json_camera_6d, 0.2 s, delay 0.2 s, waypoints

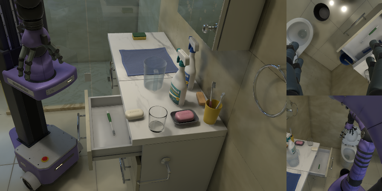R -369 -105 942, -6 80 60, 55 -47 69, 126, tips 18 -74 147, 18 74 147, -18 74 147, -18 -74 147. Camera 937, 6 -80 -60
{"arm": {"position": [-0.369, -0.105, 0.942], "rotation": [-0.834, -0.370, 0.410, 0.548, -0.470, 0.691], "gripper": 0.126, "thumb": [0.018, -0.074, 0.147], "index": [0.018, 0.074, 0.147], "middle": [-0.018, 0.074, 0.147], "ring": [-0.018, -0.074, 0.147]}}

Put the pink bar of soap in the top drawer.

{"arm": {"position": [-0.355, -0.102, 0.947], "rotation": [-0.834, -0.370, 0.410, 0.548, -0.470, 0.691], "gripper": 0.113, "thumb": [0.018, -0.062, 0.147], "index": [0.018, 0.063, 0.147], "middle": [-0.018, 0.063, 0.147], "ring": [-0.018, -0.063, 0.147]}}
